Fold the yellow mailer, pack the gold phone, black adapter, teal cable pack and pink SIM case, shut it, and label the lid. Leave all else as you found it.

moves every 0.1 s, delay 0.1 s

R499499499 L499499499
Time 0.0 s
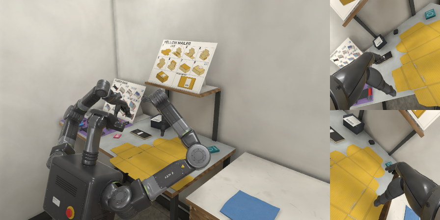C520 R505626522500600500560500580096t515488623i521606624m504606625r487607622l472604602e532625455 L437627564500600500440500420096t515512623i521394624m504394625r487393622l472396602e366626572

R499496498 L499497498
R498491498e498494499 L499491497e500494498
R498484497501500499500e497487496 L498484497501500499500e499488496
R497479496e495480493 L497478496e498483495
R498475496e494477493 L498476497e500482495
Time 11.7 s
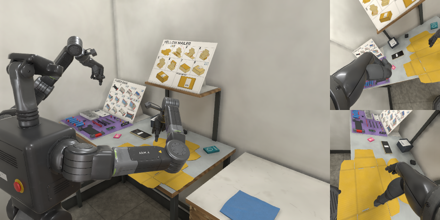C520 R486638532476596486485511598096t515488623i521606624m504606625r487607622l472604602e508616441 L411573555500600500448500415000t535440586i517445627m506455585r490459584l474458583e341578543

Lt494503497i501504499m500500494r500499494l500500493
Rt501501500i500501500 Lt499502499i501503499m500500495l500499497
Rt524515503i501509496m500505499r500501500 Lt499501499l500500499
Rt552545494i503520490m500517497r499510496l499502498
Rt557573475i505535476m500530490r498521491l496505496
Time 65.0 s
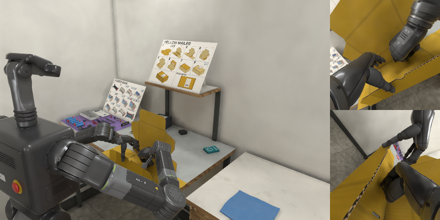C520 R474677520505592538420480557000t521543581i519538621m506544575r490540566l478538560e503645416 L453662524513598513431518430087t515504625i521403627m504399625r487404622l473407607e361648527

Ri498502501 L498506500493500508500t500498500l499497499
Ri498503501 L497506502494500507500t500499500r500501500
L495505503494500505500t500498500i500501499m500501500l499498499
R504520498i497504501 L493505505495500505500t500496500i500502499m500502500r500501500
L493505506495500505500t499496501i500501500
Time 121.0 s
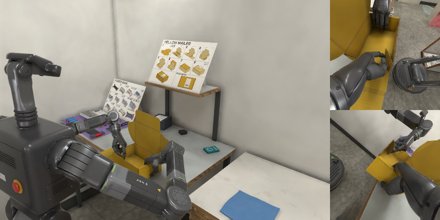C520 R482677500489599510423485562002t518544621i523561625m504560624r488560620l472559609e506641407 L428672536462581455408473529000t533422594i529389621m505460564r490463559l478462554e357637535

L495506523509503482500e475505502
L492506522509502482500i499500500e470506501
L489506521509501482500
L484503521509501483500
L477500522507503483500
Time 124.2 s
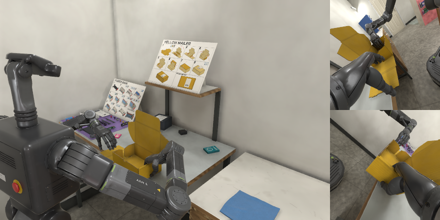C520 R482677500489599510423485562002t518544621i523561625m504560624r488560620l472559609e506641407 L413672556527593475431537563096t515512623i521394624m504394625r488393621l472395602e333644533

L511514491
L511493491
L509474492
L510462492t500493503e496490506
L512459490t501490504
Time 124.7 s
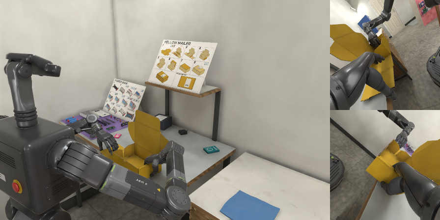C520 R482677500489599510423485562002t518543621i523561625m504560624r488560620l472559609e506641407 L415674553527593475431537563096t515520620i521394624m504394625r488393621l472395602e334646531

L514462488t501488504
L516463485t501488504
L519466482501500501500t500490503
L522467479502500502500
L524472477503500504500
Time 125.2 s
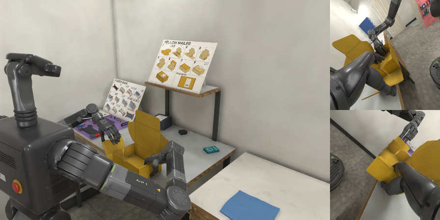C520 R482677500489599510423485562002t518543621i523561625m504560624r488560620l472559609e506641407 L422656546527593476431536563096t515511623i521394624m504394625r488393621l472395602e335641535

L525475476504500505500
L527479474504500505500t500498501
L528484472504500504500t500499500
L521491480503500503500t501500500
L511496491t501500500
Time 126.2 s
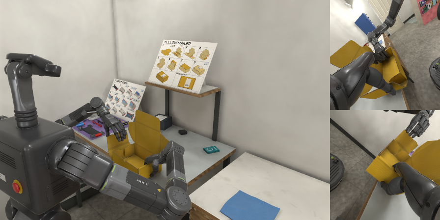C520 R482677500489599510423485562002t518544621i523561625m504560624r488560620l472559609e506641407 L429647539522596480430529565096t516510624i521394624m504394625r488393621l472395602e341638537

L482495550504504504500t500501500
L483494549505504505500
L481499548505503505500t500501500
L478511544503502504500
L475522539
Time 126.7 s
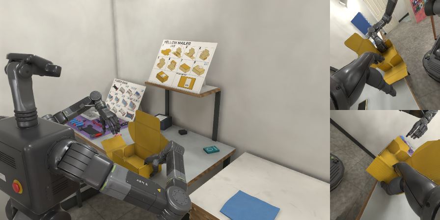C520 R482677500489599510423485562002t518544621i523561625m504560624r488560620l472559609e506641407 L417646563516597483432523570096t515512623i521394624m504394625r488393621l472395602e343627541

L473530535
L473533532501500501500
L481524523
L491512511
hold
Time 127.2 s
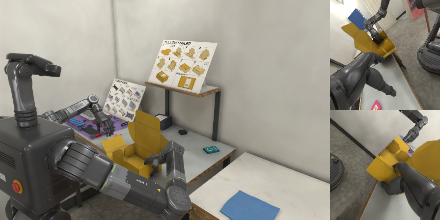C520 R482677500489599510423485562002t518543621i523561625m504560624r488560620l472559609e506641407 L404659580514598484433521571096t515512623i521394624m504394625r488393621l472395602e346623543

hold
hold
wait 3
L502500500
hold
hold
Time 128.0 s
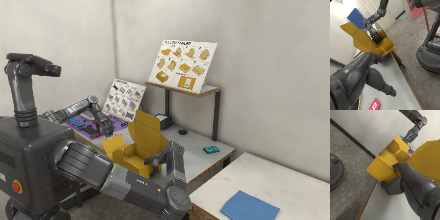C520 R482677500489599510423485562002t518544621i523561625m504560624r488560620l472559609e506641407 L404660580514598485433520571096t515512623i521394624m504394625r488393621l472395602e346623543

hold
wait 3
L502514500
L504525498
L511519490
L518501484
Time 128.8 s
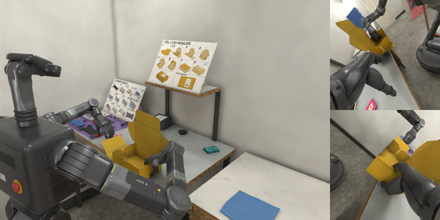C520 R482677500489599510423485562002t518544621i523561625m504560624r488560620l472559609e506641407 L405666579514598485433520571096t515512623i521394624m504394625r488393621l472395602e346625542

L520484481
L517476483e494499501
L517473484
L518475483
L521477480
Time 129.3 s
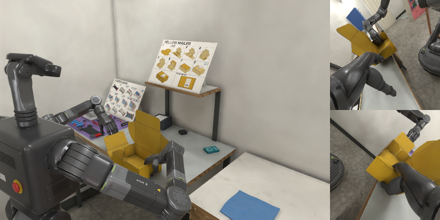C520 R482677500489599510423485562002t518544621i523561625m504560624r488560620l472559609e506641407 L413657570514598485433520571096t515512623i521394624m504394625r488393621l472395602e344628541

L522480479m499500500
L523484478
L524487477t500496501i500504501m500502500r500504500l500502501
L524490476m500504500r500505500l500503502
L524494477i500503501
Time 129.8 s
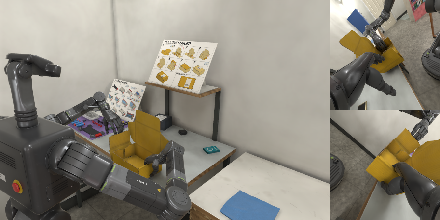C520 R482677500489599510423485562002t518544621i523561625m504560624r488560620l472559609e506641407 L424648558514598485432520571096t516510624i521397625m504396626r488396621l472397603e347628541

L522498479m500502499
L519501482t499496500i500504500m500502499r500503500
L517503483t499495501i500502500m500501500r500505500l500504502
L517505485t500484502i500507501m500504501
L516508485t501473501i500513502m500508501e506504497
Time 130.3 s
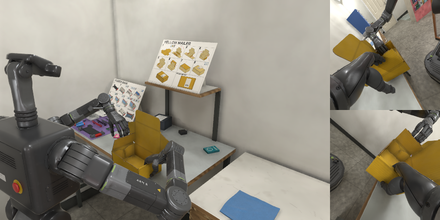C520 R482677500489599510423485562002t518544621i523561625m504560624r488560620l472559609e506641407 L434647548514598485433520571088t515504625i521402626m504400625r488402621l472400605e352630539

L515512486r500504500l500504502
L514514487t501474497i499515500m500508500r500506500l500505502
L514516488t501478494i500516498m500512499l500505502
L513518489t499519499i500495498m500502500r500504500l500504501
L511521490500500500500t499516501i501500499m500510500r500514500l500509502
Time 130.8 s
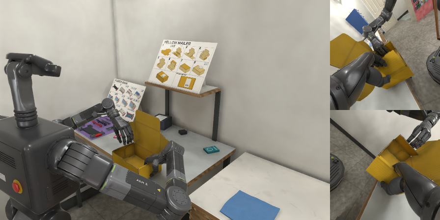C520 R482677500489599510423485562002t518544621i523561625m504560624r488560620l472559609e506641407 L441653541514598485433521571031t516466622i521424626m504416625r488408621l472407608e355634537

L508523493499500499500t499520502i500493500m500502501r500507500l500505501
L506523496t500508500i500494499m500499500r500502500
L504525499498500498500m500495500l501499500
L503524499497500498500t500499500i500501500m500498500r500501500l501502500
L503520499499501499500t500498500
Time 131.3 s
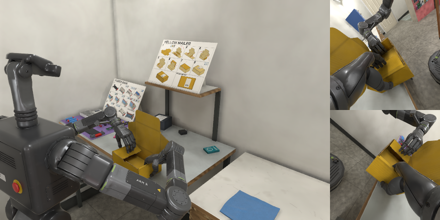C520 R482677500489599510423485562002t518544621i523561625m504560624r488560620l472559609e506641407 L444664537516597483433524571061t515491625i521414625m504416625r488415621l472413609e356639534

L504515498502502502500m501500500r500503500l500503500
L504511499504502504500t500497500m500501500r500505500l500504500
L502511501506502505500t500493500i500503500m500501500
L500510503506501506500m500502500l500503500
L500509503506501506500t500493499i500504500m500502500r500502500
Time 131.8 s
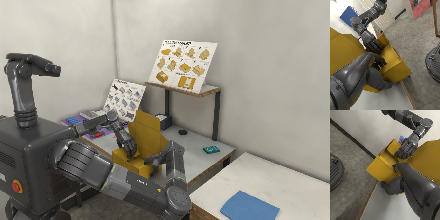C520 R482677500489599510423485562002t518544621i523561625m504560624r488560620l472559609e506641407 L445670537512599487434517573054t515487625i521418625m504417625r488421621l473419609e358641533

L500507503505501505500t500494499i500504500m500503500r500503500l500503500
L499506503505502504500t500495499i500505500m500503500r500503500l500503500
L499505504t500494500i500506500m500504500r500503500l500503500
L499505504501501501500t500494500i500506500m500504500r500503500l500503500
L498505504t500494499i500506499m500504499r500503500l500503500
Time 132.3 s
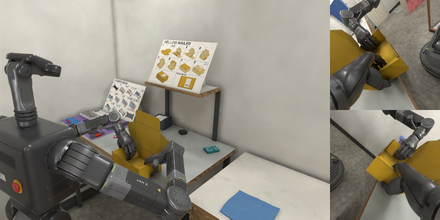C520 R482677500489599510423485562002t518544621i523561625m504560624r488560620l472559609e506641407 L444673538505600494435508576043t516480624i521423626m504422625r488425621l473423609e359639533

L498504504499501500500t500492499i500507499m500504500r500504500l500504500
L498503504499501499500t500492499i500507499m500504500r500504500l500504500
L498502504499501499500t500492499i500507499m500504500
L498502504499501499500t500492499i500508499m500504500r500503500l500503500
L499502504t500491498i500509498m500504499r500503500l500503500
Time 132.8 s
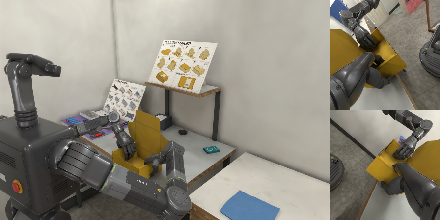C520 R482677500489599510423485562002t518544621i523561625m504560624r488560620l472559609e506641407 L442674539506600493436509577029t515473623i521428625m504428625r488430621l473428609e358640533

L499501504498501499500t501491498i500510498m500504499r500503500l500503500
L498501504t501490498i499511498m500505499r500503500l500503500
L498501504499501500500t501489497
L497501504499501500500t501488497i499513497m500505499r500503499l500502500
Lt501488497i500515497m500506499l500502500
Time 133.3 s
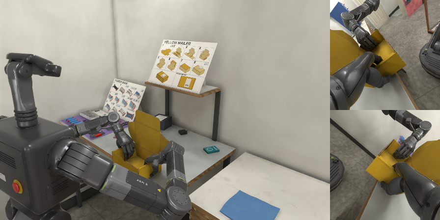C520 R482677500489599510423485562002t518544621i523562625m504560624r488560620l472559609e506641407 L442674540507599491438511578023t516468623i521430625m504431625r488433622l472432609e358640533

Lt501487496i500516496m500507498
Lt501486496r500503499
Lt501485495i500516495m500507498
Lt501484495i500517495
Lt501483494m501507498r500503499
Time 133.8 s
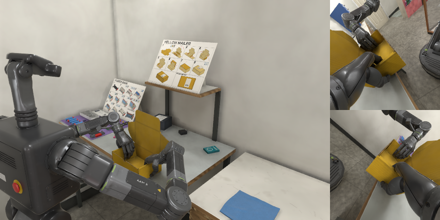C520 R482677500489599510423485562002t518544621i523562625m504560624r488560620l472559609e506641407 L442674540507599490438512578021t515467623i521431625m504432625r487433621l472434609e358640533

Lt502481494i499518495m501508498r500503499l500502500
L499501503t502481493i499518495m500508498
Lt502480493i499518495m500508498r501503500l500502500
Lt502479492i499518494m500507498r500501500l500502500
Lt503478491i499518494m500507498r500501500l500502500
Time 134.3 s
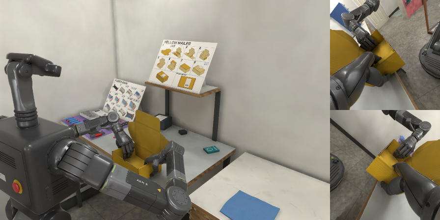C520 R482677500489599510423485562002t518544621i523561625m504560624r488560620l472559609e506641407 L441675541507599491438512578012t515464623i521437625m504437624r488437620l472436609e358640533

Lt503477491i499518494m500507498r500502500l500503500
Lt503477490m500506498
Lt504477489i500515494m500505498l500503500
L504499498501500500500t503481492i500513495m500505499r500501500
L506498496501499501500t502487495i500508497m500503499
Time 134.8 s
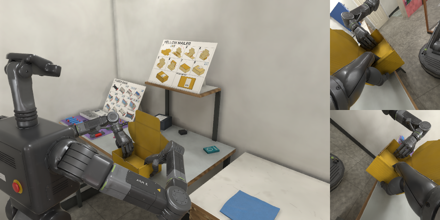C520 R482677500489599510423485562002t518544621i523561625m504560624r488560620l472559609e506641407 L441675541507599491438511577004t515460622i521441624m504442623r488439620l472440609e358640534

L507498494501499501500t500495498i499503499m500501499l500499500
L508497493501499501500t500499499i499500500m500500499
L509497492501499501500t500498499i500498500m500498500r500499500l500498500
L508498493501499501500
Li500498500r500498500l500498500
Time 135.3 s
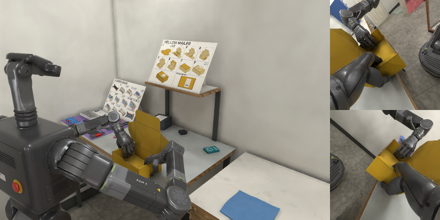C520 R482677500489599510423485562002t518544621i523561625m504560624r488560620l472559609e506641407 L442674540505600494436508576014t515471624i520442624m504442623r488439620l472439609e359639533

Lt500492497i500496500m500496500r500496500l500496500
L503501499t500497498i500493501m500493501r500493501l500491500
L502502500499501499500t500495498i500496501m500496501r500497501l500494500
L501502501t500494498m500498501
L500502502499501499500t500498500i500500501m500500502r500502500l501502500
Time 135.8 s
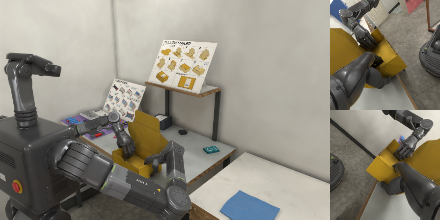C520 R482677500489599510423485562002t518544621i523561625m504560624r488560620l472559609e506641407 L443674539505600494436508576023t515473624i520435625m504436624r488434621l472431609e359640533

L500501502499501499500t500496500i500499500m500498501r500504500l501505500
L499501503498502499500t501488498i500504499m500501500
L499501503t502478493i500509497m501504498
L499501503499501499500t503476492i500511497m501505498
L500501502499501499500t503474489i500510496m500505498
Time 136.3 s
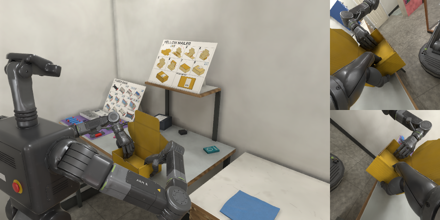C520 R482677500489599510423485562002t518544621i523561625m504560624r488560620l472559609e506641407 L441675541506600492437510577010t515465623i520441623m504438624r488438621l473436609e358640533

L501500501t503475488i500509496m500504498
L502499500499501499500i500510496
L502499499t503476489i499515495m500505499r500504500l500503500
hold
Lt503475488i499516494m500506499r500504500l500503500
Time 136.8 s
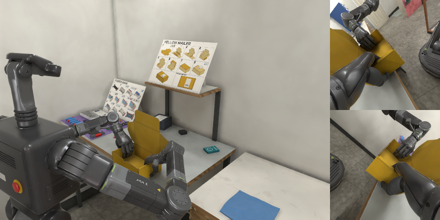C520 R482677500489599510423485562002t518544621i523561625m504560624r488560620l472559609e506641407 L441675541507599491438512578004t516460622i520441624m504442623r488440621l473438609e358640533

Lt503474487i500517493m500506498r500503500l500503500
Lt503473487
Ll500502500
Li499517493m501506498
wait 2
L502507500
L502514500
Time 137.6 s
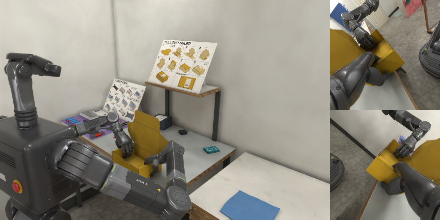C520 R482677500489599510423485562002t518544621i523561625m504560624r488560620l472559609e506641407 L441675541507599491438512578003t516461622i521442624m504443624r488443622l473442609e358640533

L502520499
L502525499t503472486i500515494e501506497
L502526499r500505498
hold
hold
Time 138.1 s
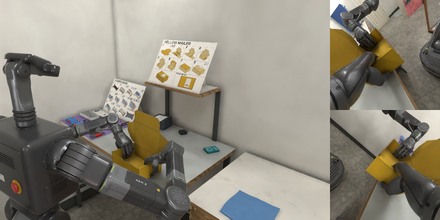C520 R482677500490599510423485562002t518544621i523561625m504560624r488560620l472559609e506641407 L441677541509599491438513578003t517460622i522442624m505443623r488443622l473442609e358640533

R499518498 L501517498
R499513498 L501513498
R499509497 L501510498
R499505497 L501506498
R499501497 L501502498
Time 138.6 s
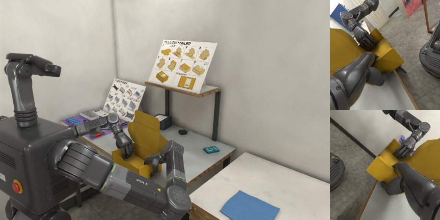C520 R482677500490599509423486562002t518544621i523562625m504560624r488560620l472559609e506641407 L441677542508599491438512578003t517460622i522442624m505442624r487444621l473442609e358640533

R500498498 L502499498
R508498500 L508499499
R516498502 L516499501500499500500
R523498504500499500500 L522499503
R526499506 L526499504500499500500
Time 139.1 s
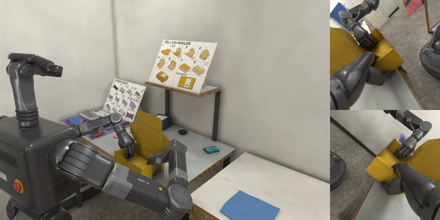C520 R486676500490599507423488562003t518543621i523561626m504560624r488559620l472558609e507640408 L446676542507599490438512578003t517460622i522441624m505442624r487443622l473442609e361639533

R530499507500499499500 L528499504500499500500
R531499507500499499500t501525486i497480492r500499500 L529500504500498500500
R531499507500498500500 L530500504
R528499506 L528500505501498499500
R524499506 L524500504
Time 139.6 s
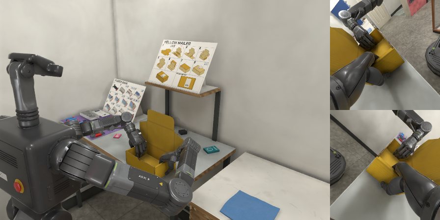C520 R502676504489599507421487560002t517543621i520561625m504560625r488560621l472558609e507638414 L460676544507599490437512576003t517460622i522441624m505442624r487443622l473442609e378632530

R519499505 L519500502
R511499503 L511500501
R503499501500499499500t501520491i500485495m500495498 Lt502479491i498512496m500505498r501504499
Rt500507497i500495498m500498499 Lt500493497i499504498m500502499r500501500
Rt500499500i500501500m500501500r500501500l500501500 Lt500501500i500499500m500499500r500499500l500499500
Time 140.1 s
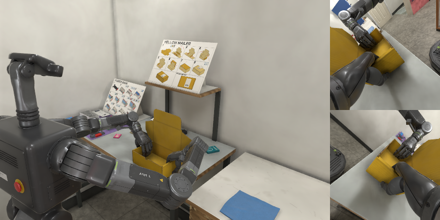C520 R509676505490599507420488559003t517543622i520562626m504560625r488560621l472558609e507636419 L467676546507599491436512576003t517460622i522441625m505442624r487443622l473442609e390623525

Rt500499500i500501500r500502500l500502500 Lt500501500i501499500m500499500r500499500l500498500
Rt500499500i500502500m500502500r500503500l500503500 Lt500501500i501498500m500498500r500498499l500497500
Rt500499500i500502500m500503500r500503500l500503500 Lt500502500i501498500m500497500r500497500l500497500
Rt499493500i500505500m500506500r500506500l500507500 Lt500507500i500494500m500494500r500493500l500493500
Rt498486501i500506499m500507500r500507501l500510500 Lt499513501i500491500m500492500r500490500l500489500
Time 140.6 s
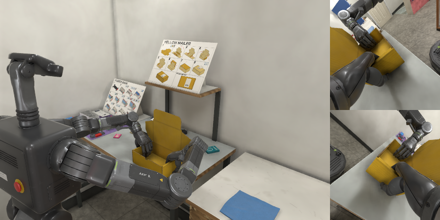C520 R509676505490599507420488559010t517539622i520565626m504563625r488563621l472562609e507636419 L467677546508599491436512576010t517463622i523438625m505439624r487440622l472439609e390623525

Rt498486502i501504500m500504501 Lt498511502i499493501m500494501r500491500
Rt499491502m500502501l501505500 Li499498501m500496501
Rr500501500 Lt498506502
Li499501500
Lt498506501
Lt498506501
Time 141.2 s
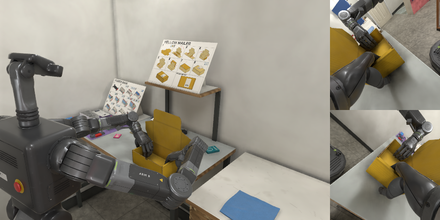C520 R509676505490599507420488559029t515525624i521569626m504569626r488569621l473572609e507636419 L467676546508599491436512576027t516474624i521431625m504431625r487430622l472428609e390623525

R499497500 L498499500t498506501
R499488500 L497490500t498506501e495496506
R499476500 L497479500t499506500e491492510
R499465500 L498467500t500500499e491489511
R498460498500501500500e508484498 L498462498499499500500t501497499e493489509
R498458495501505500500 L495458498499497499500
